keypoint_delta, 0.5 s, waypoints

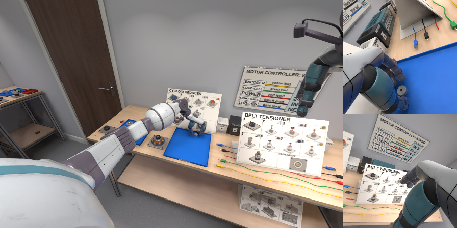R 401 181 365, 0 100 0, 66 0 75, 119, tips 21 -13 152, 30 130 154, 6 130 155. L 180 631 758, 3 100 0, -100 3 -5, 38, tips 21 -29 154, 34 -87 155, 9 -87 155. Camera 664, 0 53 85, 100 0 0

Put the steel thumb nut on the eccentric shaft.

R500500500 L500509501500500500500500500t500500500i500500500m500500500
